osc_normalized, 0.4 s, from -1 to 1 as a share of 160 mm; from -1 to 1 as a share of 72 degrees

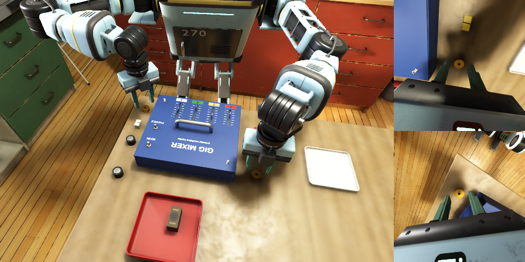R 428 -198 875, 0 1 -100, -59 81 1, 42. L 661 152 876, -1 0 -100, 15 99 0, 42. Base. Camera 1014 -5 1420, -65 -2 -76, -5 100 2

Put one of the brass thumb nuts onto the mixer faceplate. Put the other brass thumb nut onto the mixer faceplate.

[0.000, -0.001, -0.007, 0.000, 0.000, 0.000, 0.23, 0.012, -0.006, 0.003, -0.002, -0.001, 0.007, 0.23, 0.000, 0.000, 0.000]
